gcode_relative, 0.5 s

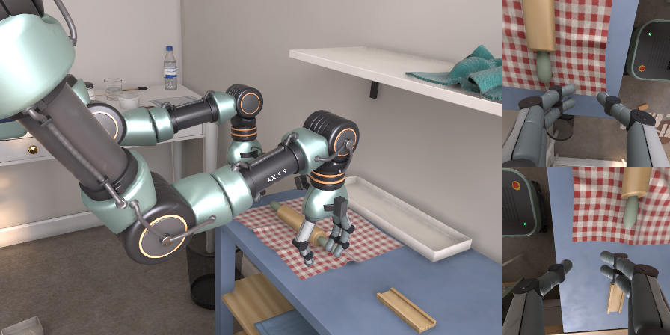R 557 -174 70, 7 3 -100, 100 4 7, 41, tips 0 -30 146, 12 29 147, -12 29 147. L 570 126 48, 2 -7 -100, -100 -1 -2, 31, tips 0 25 146, 12 -23 147, -12 -24 147. Base. Camera 73 -689 529, 49 78 -39, 85 -52 3

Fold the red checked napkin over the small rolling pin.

T1 G91 G1 X-0.1 Y0.4 Z0.2 A0.0 B0.0 C0.0 S41.5
T2 G91 G1 X-0.1 Y0.4 Z0.1 A0.0 B0.0 C0.0 S31.6
M100 (base) 0.6 1.3 0.0
